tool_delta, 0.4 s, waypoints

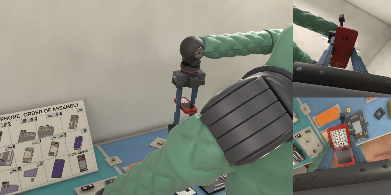R 167 591 1282, -2 100 7, 94 0 33, 47. L 167 617 1282, 0 -100 0, -94 0 -33, 48. Base. Camera 942, 2 41 91, 100 -4 0

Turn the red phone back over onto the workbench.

R500500500500500500511 L500501499500500500490 B500500500
